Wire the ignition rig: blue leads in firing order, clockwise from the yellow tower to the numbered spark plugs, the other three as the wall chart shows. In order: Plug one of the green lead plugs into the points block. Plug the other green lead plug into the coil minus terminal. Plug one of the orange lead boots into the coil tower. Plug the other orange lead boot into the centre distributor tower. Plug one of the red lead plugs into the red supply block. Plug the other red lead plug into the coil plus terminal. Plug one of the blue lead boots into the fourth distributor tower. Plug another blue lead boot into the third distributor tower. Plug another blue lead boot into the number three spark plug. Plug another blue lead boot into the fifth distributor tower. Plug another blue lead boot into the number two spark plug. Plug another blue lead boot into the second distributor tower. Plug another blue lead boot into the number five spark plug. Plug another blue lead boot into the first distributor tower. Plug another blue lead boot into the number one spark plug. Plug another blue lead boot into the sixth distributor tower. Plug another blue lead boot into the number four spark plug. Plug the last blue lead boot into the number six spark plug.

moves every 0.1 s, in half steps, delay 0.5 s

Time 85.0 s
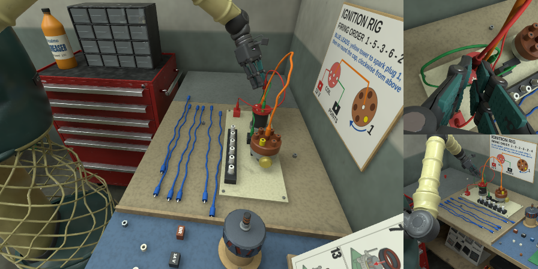C537 R551581438539581457426500433011e436472418

R500522500
R500522500
R501526499
R501528499
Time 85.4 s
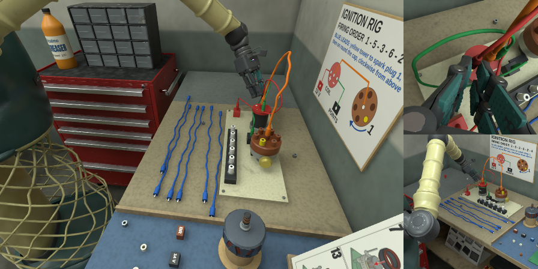C537 R552590439539581456426499433011e438478420

R501532499
hold
R501524499
hold
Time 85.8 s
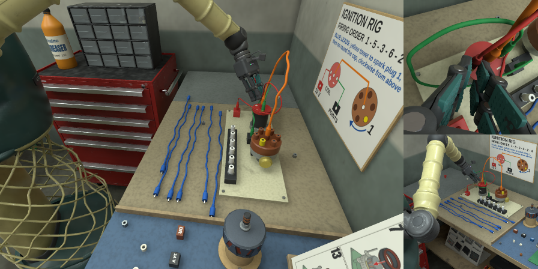C537 R552594439539580456426499433011e439480422

hold
R501510499
R500498500
R500496500
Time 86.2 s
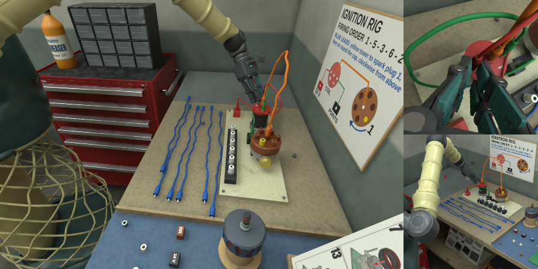C537 R552595439540579455426500433011e439482424

hold
hold
R500496500500500500510
R500496500500500500506
hold
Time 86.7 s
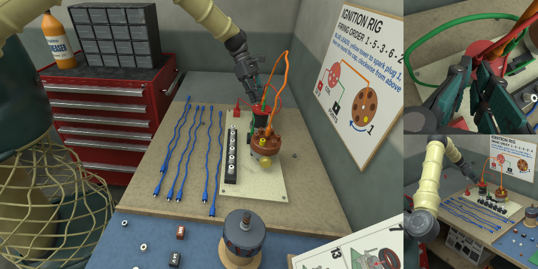C537 R552595439539581456426499433011e439481423

hold
R493494507e499496499
R483482517e490486501
R470468521503494503500e483466494
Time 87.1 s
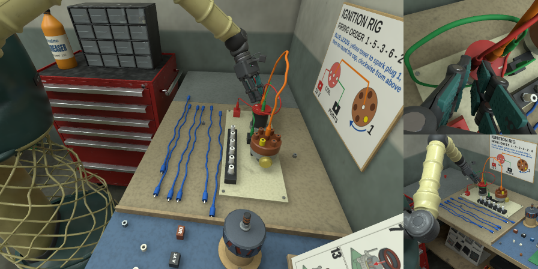C537 R552594439539581456426499433020e439481422

R460462520508484508500
R453464501511476514500
R453474479514472517500
R455482463516470518500
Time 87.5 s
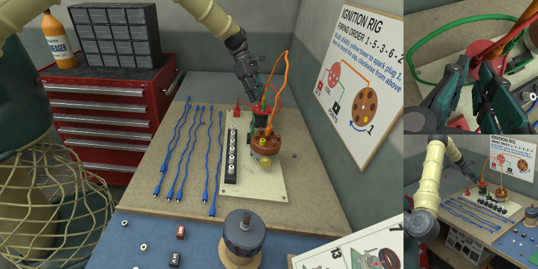C537 R551594440539581456426499433017e439480422

R456488456514468520500e505446381
R456490451511468520500e511458373
R456492445510468521500e513470366
R456496439510470521500e513480363
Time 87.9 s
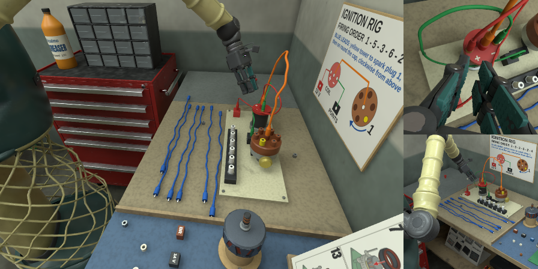C537 R542586442538586466435498424017e434470416

R457498438509470523500
R459498439509468523500
R460500441507468524500
R465500442504470524504
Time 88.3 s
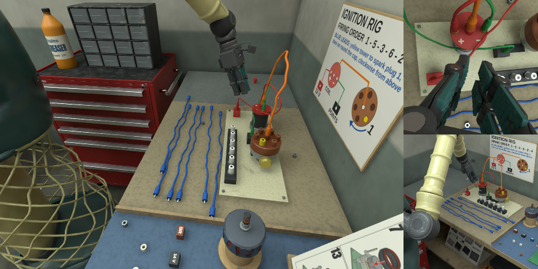C537 R533583432533593482455499411017e435457393

R467500445503470523500
R470502448501470524504e513534402
R472502449500470525500
R476504451499470524503
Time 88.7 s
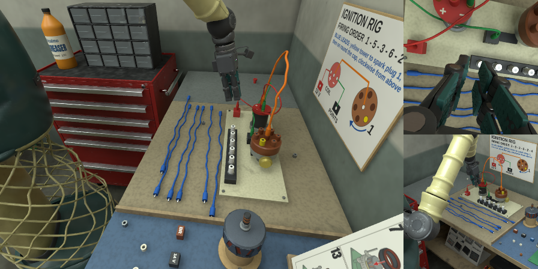C537 R524583419521598494478499403017e437455365

R480506455499468524500
R480506458496470524503
R483506460496470524500
R487506462493470524503
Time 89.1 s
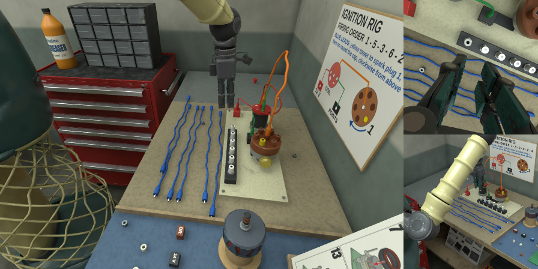C537 R517583408505600499500499400024e439459343

R489508463492470523500
R491508466490470521503e520528503
R491508466489472523500
R493506465489472523503
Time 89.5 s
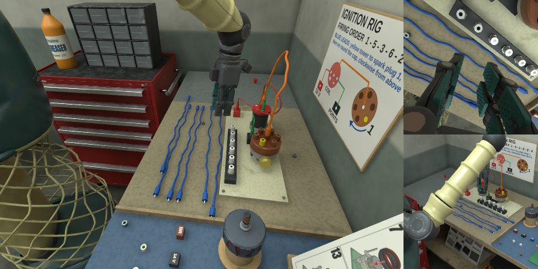C537 R513584398489599497523499403031e441466332

R493508465487470521500
R494508463486470520500
R493510462483472520503
R494510460482472518506
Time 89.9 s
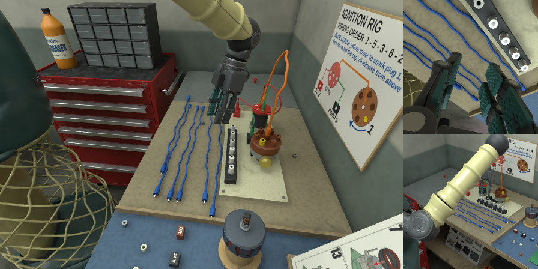C537 R511585390474596487544499410037e444472330

R496510459482470518500e514512523
R494510458480470517503e513512521
R494510458480472514500
R494512455480472514500
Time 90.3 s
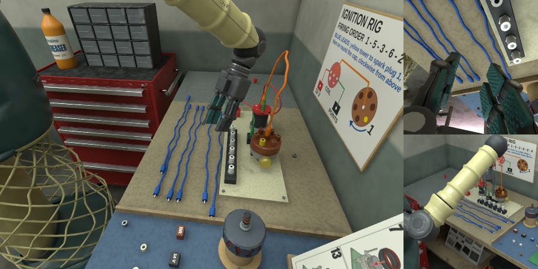C537 R510587382464589471563500422042e448475333

R494512455477472514500
R496512453476472513500
R496512453477472511500
R496512451476472510500e506504520
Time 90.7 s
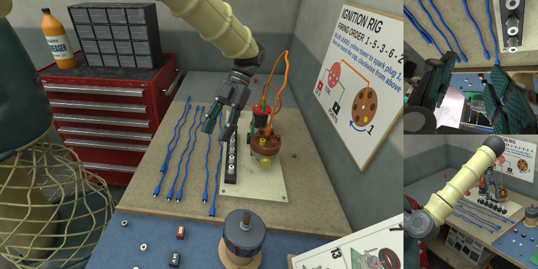C537 R509590372462579452578500438049e451478338

R496514451475472509500
R494518449476470507500
R494522449475470506500
R494528449475472506500e510512527
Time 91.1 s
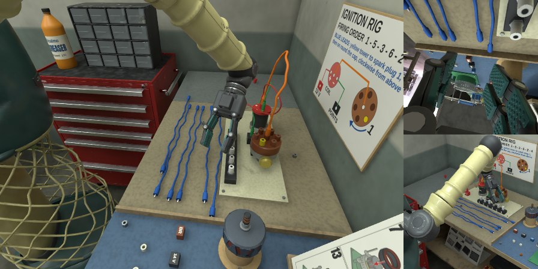C537 R508592362466566433589500455049e452479344

R497538449476472504500e514520525
R499540456482476501500e513522521
R497536469486484500500e511522517
R499522484
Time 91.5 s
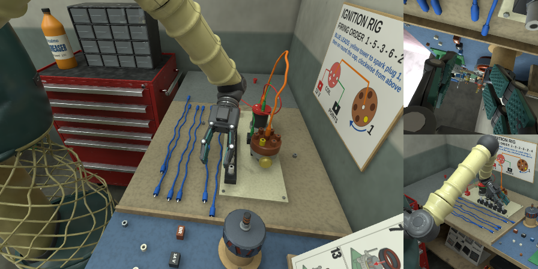C537 R507596351479551416597500475049e453479349

R499508496
R499502499500498500500
hold
hold
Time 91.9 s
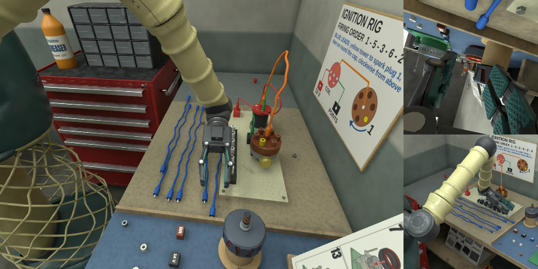C537 R507604341493536407600500493049e456483354

R499520507510500499463
R500540511520500497500
R500546508518498499500
R500542506513498499500e508520480
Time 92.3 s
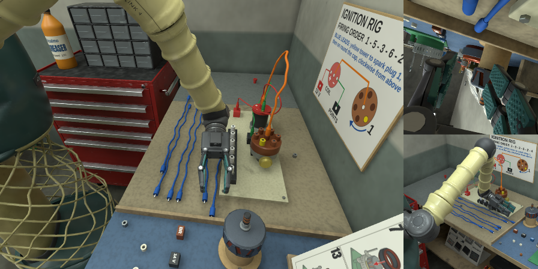C537 R506606339496534406600500495049e457485355

R500536503
R499530501503500500500
R496516501
R494502503500500500512
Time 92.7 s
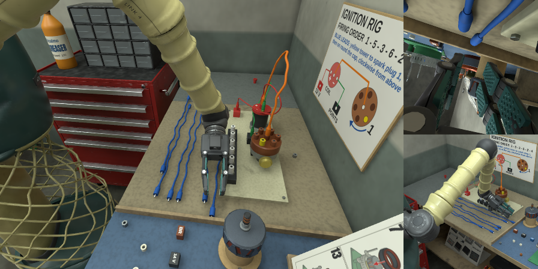C537 R507612341496542409600499496018e457486353

R489498500
R486498500
hold
R496500499
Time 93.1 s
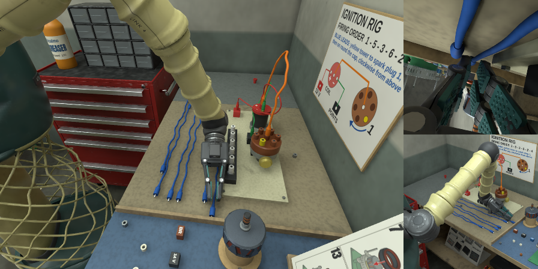C537 R506619341497546411600499496012e459491351

R501502487492500500500
R504504476486500500496e509520514
R504504473483500500500e510522516
R503504477486500500500e509518514
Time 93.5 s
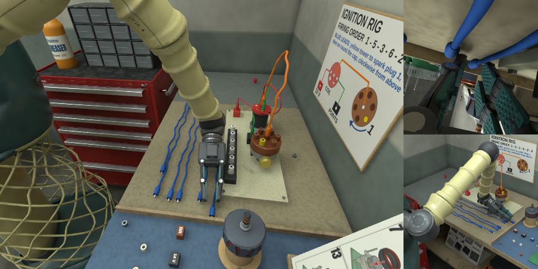C537 R504619341497545411600499496024e459490351

R501500487492500500500
hold
hold
R500500500500500500480
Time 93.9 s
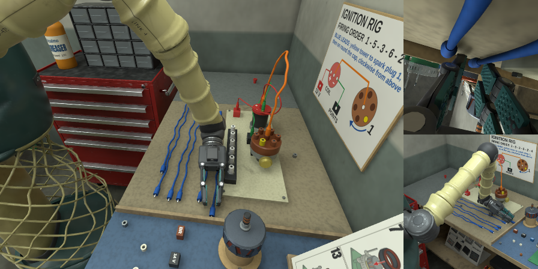C537 R505620338497539408600499496021e460492353

R500500500
hold
hold
hold
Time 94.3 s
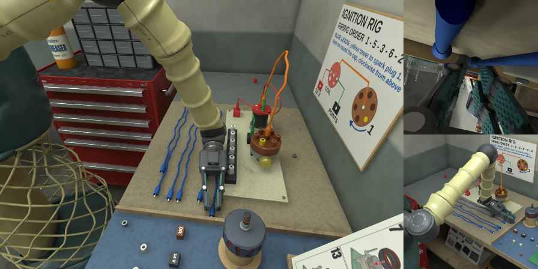C537 R505620335497535406600499496020e461494355

hold
R499480507
R499460513503502500500
R500442517511512500500e479456470
R500436517520522497500e474456446
R501444518524526496500e473460439
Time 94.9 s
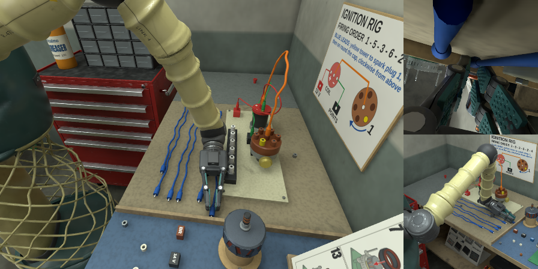C537 R505620335497535406600499496013e461495355

R501454521527528496500
R500462525527528496500
R500466528525528494500
R500472528525528491500
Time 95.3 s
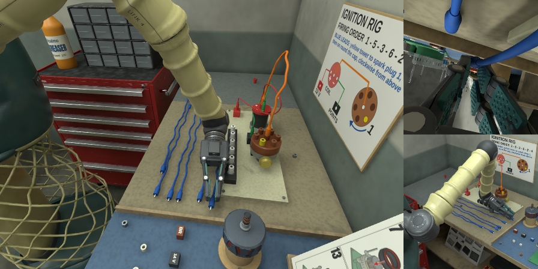C537 R505611338492540409600499491013e459489353

R503474528525528489500
R503474528524528487500e482494448
R501474530524528487500
R500476528524528487500
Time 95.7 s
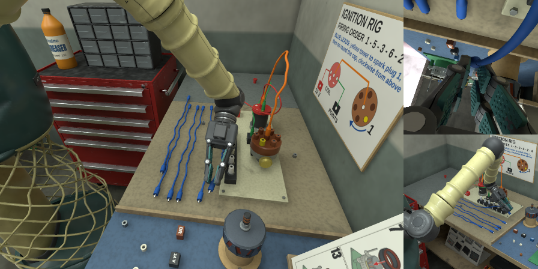C537 R506602343476557421596499471013e453481340

R501476530523528486500
R503474531521528484500
R501474533520528483500
R501476533520528483500
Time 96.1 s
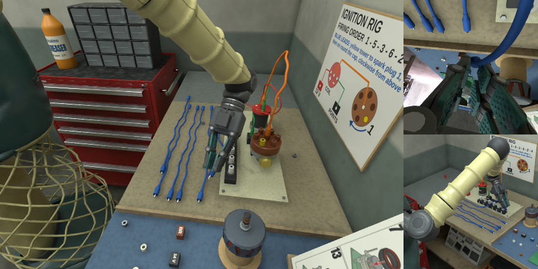C537 R506596349467573439587499451013e449479331

R503476531518528482500e476494456
R504474530517528480500
R506476531517528480500
R511474534516530479500
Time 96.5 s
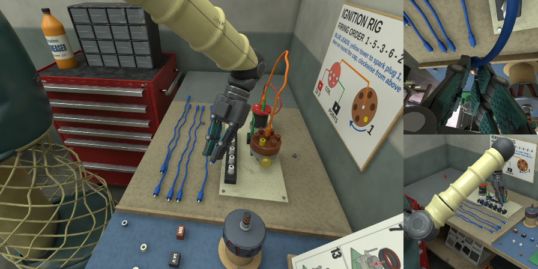C537 R507591355466585459575499434013e445477321

R520472537513530479500
R528472537513528479500
R535472535513528476500e484488487
R540470534511528475500e486486492
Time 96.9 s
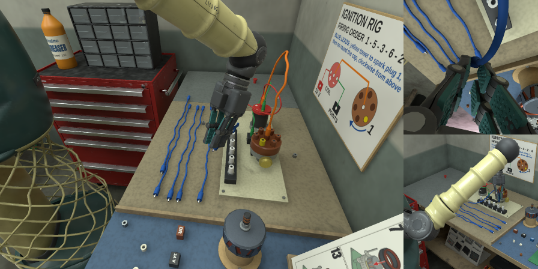C537 R508585362472593478560499420013e439474313

R544468535510526473500e489482503
R548468537507526473500
R551468537507528473500
R554470537506528472500
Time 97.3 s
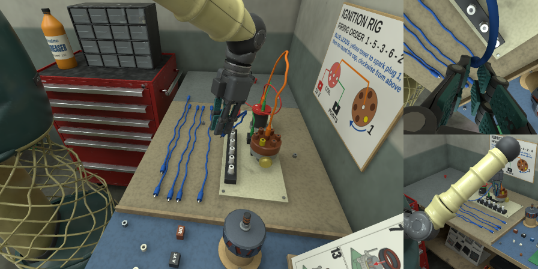C537 R513580369483598492541500409013e435471310

R557470537504526470500e497472540
R559472534503526472500e500474548
R564476532500526472500e504472561
R568486528499526470500e509476574
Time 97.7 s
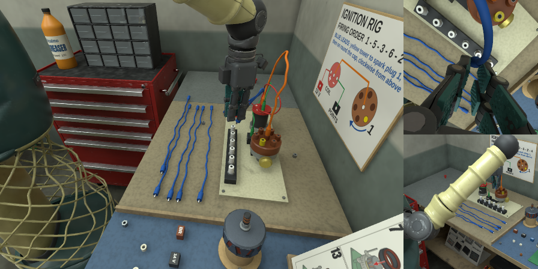C537 R522573377501600500521500402013e433467311

R569498524499524473500
R550514513499516482500
R527524504499508490500
R510518496
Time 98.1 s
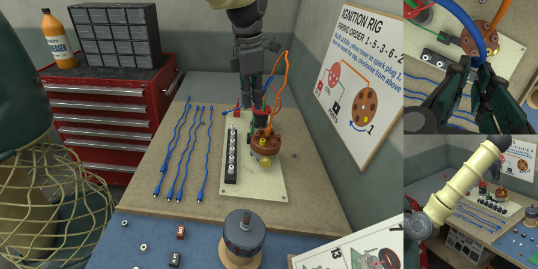C537 R535567384521598501501501400013e433461320

R501506499
hold
hold
hold
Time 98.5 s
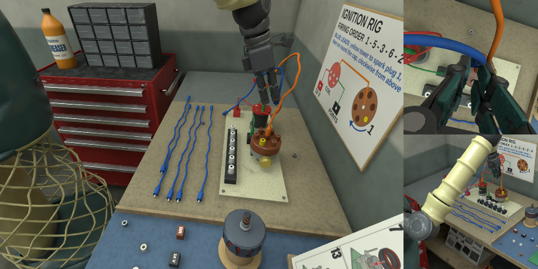C537 R547568389536593496486501401013e436458334

hold
hold
hold
hold
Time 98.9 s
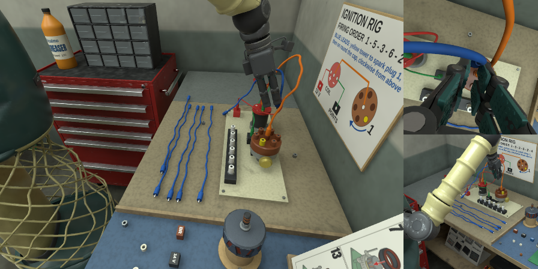C537 R548570388537593495486501401013e436459336

R499520501496500501500
R500542503490500504500
R501560504487500504500e527520541
R501564504486500503500e528522542
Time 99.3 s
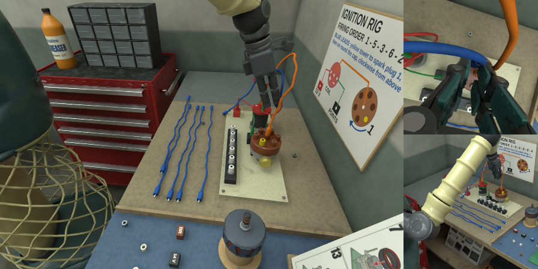C537 R548570388537593495486501401013e437459336

R500556500490500501500
R497542500
R499530501
R499522501
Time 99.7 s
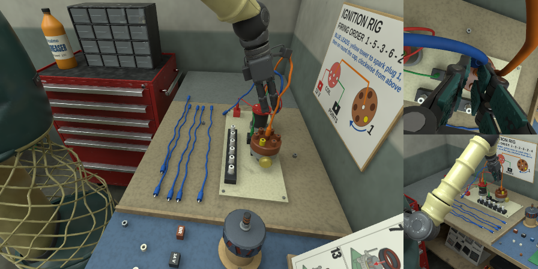C537 R548576388535593491486496401013e439460340

R499520501
R500522500
R500526500
R501528499
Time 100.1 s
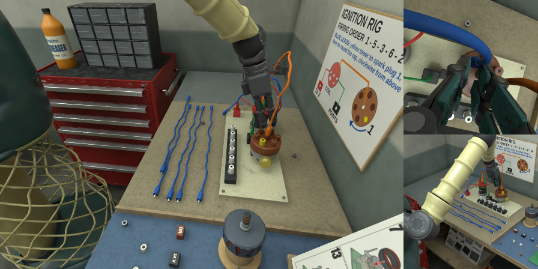C537 R548587389534593486486490402013e444464347

R500528497
R500520497
hold
hold
